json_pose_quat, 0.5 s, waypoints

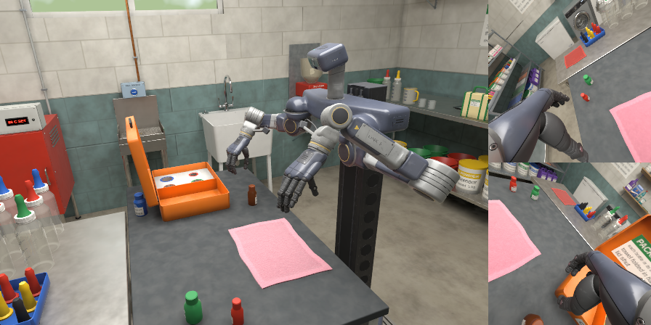R 394 -170 210, -2 -1 -100, 94 33 -2, 47, tips 15 16 124, 24 78 125, 6 78 125, -10 40 66, -21 39 60. L 407 372 328, -3 0 -100, -98 -18 3, 96, tips 15 12 123, 21 -106 124, 4 -106 125, -13 -107 122, -28 -104 102. Base. Camera 795 1059 741, -30 -88 -36, -94 34 -4
{"right": {"position": [0.394, -0.170, 0.210], "rotation": [0.007, -0.577, -0.817, 0.010], "gripper": 0.047, "thumb": [0.015, 0.016, 0.124], "index": [0.024, 0.078, 0.125], "middle": [0.006, 0.078, 0.125], "ring": [-0.010, 0.040, 0.066], "little": [-0.021, 0.039, 0.060]}, "left": {"position": [0.407, 0.372, 0.328], "rotation": [0.008, 0.767, -0.642, -0.013], "gripper": 0.096, "thumb": [0.015, 0.012, 0.123], "index": [0.021, -0.106, 0.124], "middle": [0.004, -0.106, 0.125], "ring": [-0.013, -0.107, 0.122], "little": [-0.028, -0.104, 0.102]}, "base": [0.000, 0.000, 0.000]}

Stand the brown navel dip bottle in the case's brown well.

{"right": {"position": [0.339, -0.204, 0.147], "rotation": [0.001, -0.308, -0.951, 0.001], "gripper": 0.048, "ring": [-0.010, 0.040, 0.067]}, "left": {"position": [0.407, 0.372, 0.327], "rotation": [0.007, 0.767, -0.641, -0.013]}}
